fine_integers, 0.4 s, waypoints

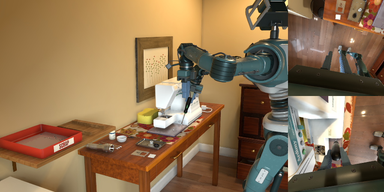R 520 -146 952, 30 -3 -95, -92 -26 -28, 25. L 359 328 1095, 1 0 -100, 1 -100 0, 24. Base. Camera -138 1598 1382, 48 -85 -21, -87 -49 -2
52001,-14610,95214,-23363,18065,-3863,2529,35852,32770,109526,31370,100,91,2427,0,0,0

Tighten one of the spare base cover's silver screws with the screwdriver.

52146,-14567,95213,-29933,6642,-4663,26,35833,32749,109498,31369,100,92,2478,4,2,0
